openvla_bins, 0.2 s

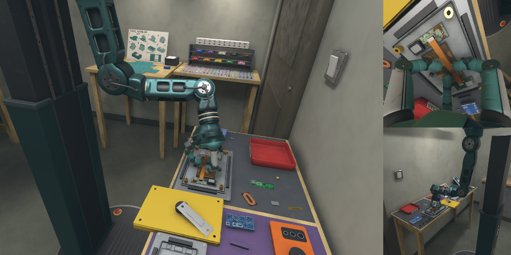R 46 126 690, -6 88 48, -31 -47 82, 24, tips 0 -20 136, 18 10 136, -17 10 137. Base. Camera 1305, 6 -88 -48

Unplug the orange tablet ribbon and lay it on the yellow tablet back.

128 132 130 128 128 128 42 128 128 128 128 128 128 128 128 128 128 128 128
